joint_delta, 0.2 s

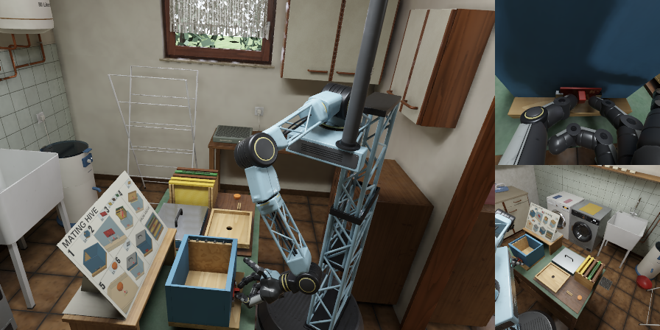R joints -75 98 35 94 57 -93 71, 119 589 60, 79 28 -54, 41 -91 12, 19, tips 0 -13 176, 30 126 155, 0 30 177, -30 -25 119. Torso joints 832. Camera -323 1296 1012, 48 -76 -45, -83 -56 6

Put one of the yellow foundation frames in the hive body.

R496497505514500492510501t500501499i500500500m500500501r500500500
